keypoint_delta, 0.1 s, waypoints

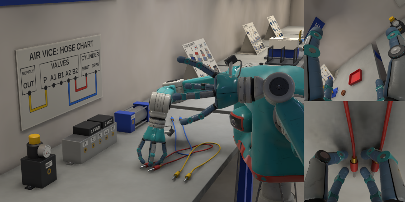R -7 607 1540, -17 97 -16, 4 -16 -99, 34, tips 0 -24 123, 24 0 123, 0 24 123, -24 0 123. L 73 239 1047, -97 7 24, 25 4 97, 126, tips 0 73 123, 73 0 123, 0 -73 123, -73 0 123. Base. Camera 623, 0 24 97, 100 0 0

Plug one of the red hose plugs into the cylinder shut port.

R501502502501500494500501503t500502501i498500501m500498500r503500500 L499500500 B499500500
